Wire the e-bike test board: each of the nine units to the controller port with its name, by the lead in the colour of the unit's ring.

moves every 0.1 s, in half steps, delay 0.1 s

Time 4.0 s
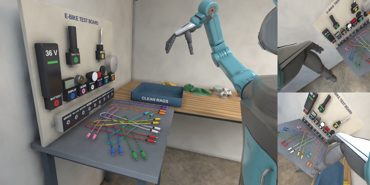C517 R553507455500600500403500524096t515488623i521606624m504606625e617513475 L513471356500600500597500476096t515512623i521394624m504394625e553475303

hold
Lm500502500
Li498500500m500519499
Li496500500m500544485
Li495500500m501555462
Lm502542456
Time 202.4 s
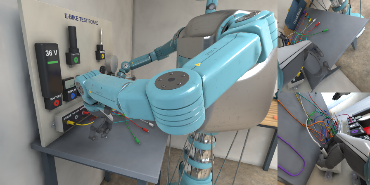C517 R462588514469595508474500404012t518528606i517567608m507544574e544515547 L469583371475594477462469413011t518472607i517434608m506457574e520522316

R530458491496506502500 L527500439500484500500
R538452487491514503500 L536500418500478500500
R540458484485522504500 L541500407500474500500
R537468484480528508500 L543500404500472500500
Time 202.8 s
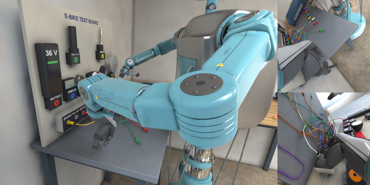C517 R469579511467594506465494407012t518528606i517567608m507544574e550502552 L476583356478594474474469408011t518472607i517434608m506457574e531520303

R531478487480528508500 L541502412500476500500
R524484490487524505500 L534500424500480500500
R518486491489522505500 L529500433501482498500
R517490492492522504500 L525500438501482498500
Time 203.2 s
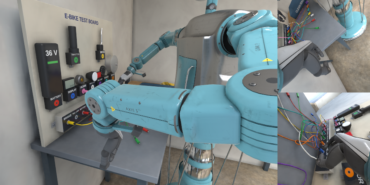C517 R474575508463593502449481416012t518528606i517567608m507544574e553490553 L484583339482594471489469405011t518472607i517434608m506457574e545516293

R518492491495524504500 L526500440500484500500
R521492490497526501500e524498504 L527502443498484499500
R521494487500528500500e519500503 L523500448498486499500
R522496486502532497500 L521500454500488500500
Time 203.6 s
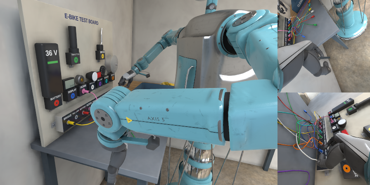C517 R478574507463592508434479428012t518528606i517567608m507544574e557489554 L490583327486594469501469405011t518472607i517434608m506457574e554511288

R520498482502536497500 L514500468500492500500
R518500481503538495500 L505500486500496500500
R513502477503538495500
R509504477503538495500 L500500500
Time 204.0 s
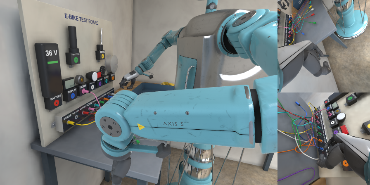C517 R482573503469593519416483448012t518528606i517567608m507544574e556492553 L491583323487594469504469405011t518472607i517434608m506457574e557509287

R507508476502538497500
R504510473502538497500
R501510470502538497500
R501510470502538497500
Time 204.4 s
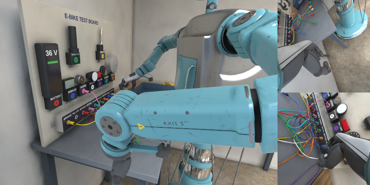C517 R484575497478594527405486473012t518528606i517567608m507544574e547503551 L492583323487594469504469405011t518472607i517434608m506457574e557509287

R503512471502538497500
R506512470502538497500
R507512468502538497500
R509514470502540497500
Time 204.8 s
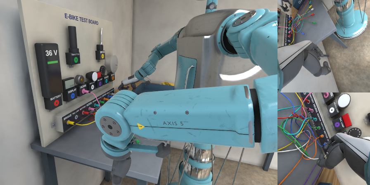C517 R485578491489594532401488501012t518528606i517567608m507544574e536517543 L491583323487594469504469405011t518472607i517434608m506457574e557509287

R510514468502540497500e448564445
R512514467501538496500
R510512471501532496500
R510510475499524497500e465522459
